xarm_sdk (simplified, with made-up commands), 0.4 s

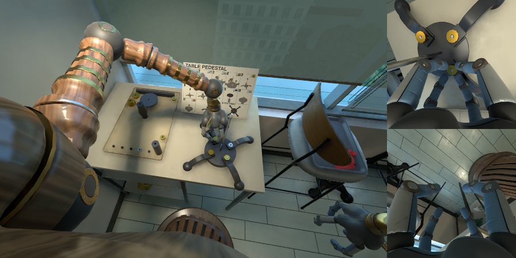R 304 -500 934, 0 0 -100, 0 100 0, 80, tips 0 -50 179, 50 0 179, 0 50 179, -50 0 179. L 563 47 939, -22 -20 -95, -66 75 0, 32, tips 0 25 179, 25 -1 178, 0 -26 179, -25 0 178. Base. Camera 102 20 1699, 52 17 -84, 31 -95 0
right.set_servo_cartesian([303.7, -499.7, 933.8, 180.0, -0.1, 180.0])
right.set_gripper_position(346)
right.move_thumb(0.0, -49.7, 179.2)
right.move_index(49.5, 0.0, 179.1)
right.move_middle(0.0, 49.5, 179.1)
right.move_ring(-49.5, 0.0, 179.1)
left.set_servo_cartesian([563.1, 47.0, 938.9, -179.7, -17.5, -138.6])
left.set_gripper_position(138)
left.move_thumb(0.0, 25.5, 179.1)
left.move_index(25.1, -0.5, 178.4)
left.move_middle(-0.2, -25.9, 178.5)
left.move_ring(-25.3, 0.0, 178.4)
base.move(0.0, 0.0, 0.0)

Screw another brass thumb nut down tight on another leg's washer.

right.set_servo_cartesian([303.7, -500.1, 933.1, 179.9, -0.1, 180.0])
right.move_thumb(0.0, -49.6, 179.2)
right.move_index(49.6, 0.0, 179.2)
right.move_middle(0.0, 49.6, 179.2)
right.move_ring(-49.6, 0.0, 179.2)
left.set_servo_cartesian([562.0, 45.0, 931.1, -188.0, -15.7, -111.5])
left.move_index(25.4, -0.4, 178.6)
left.move_middle(-0.9, -26.3, 178.6)
base.move(-0.1, 0.0, 0.0)
